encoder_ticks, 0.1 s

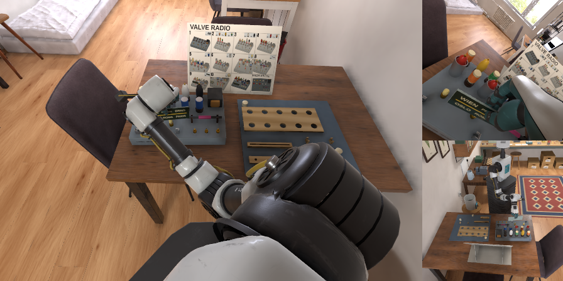R joints 20 8 101 -21 -87 39, 516 -358 160, 7 -7 -99, 71 -70 10, 0, tips 15 38 124, 24 52 126, 6 54 125, -10 42 56, -22 42 50. Torso joints 356. Base. Head -49 53. Camera 57 -62 698, 37 -45 -81, -75 -66 2
2278,2139,3198,1809,1057,2489,0,15,38,124,24,52,126,6,54,125,-10,42,56,-22,42,50,356,0,0,2048,1493,2646

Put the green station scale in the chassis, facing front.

2276,2140,3203,1810,1056,2489,0,16,51,120,22,44,123,5,49,123,-10,43,56,-21,41,51,356,4,-3,2071,1492,2645
